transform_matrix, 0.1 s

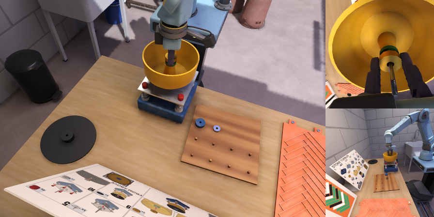R 585 138 202, 0 0 -100, -96 -29 0, 31. Base. Camera 1016 275 605, -55 -19 -82, -37 93 3
matrix: 0.292 -0.956 -0.001 0.585 -0.956 -0.292 0.002 0.138 -0.002 0.000 -1.000 0.202; gripper: 0.031
base: 0.000 0.000 0.000

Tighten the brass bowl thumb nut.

matrix: -0.197 -0.980 0.001 0.585 -0.980 0.197 0.002 0.131 -0.002 0.000 -1.000 0.201; gripper: 0.000
